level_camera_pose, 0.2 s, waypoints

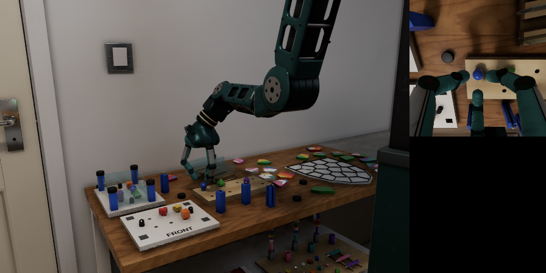R -13 316 887, 0 100 0, 100 0 -2, 30, tips 0 -23 152, 20 12 152, -20 12 152. Base. Camera 381, -1 22 98, 100 3 0
R497579472500600500600500498030t500500500i500500500m500500500 B500500500

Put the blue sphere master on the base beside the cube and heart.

R497584472500600500600500498030
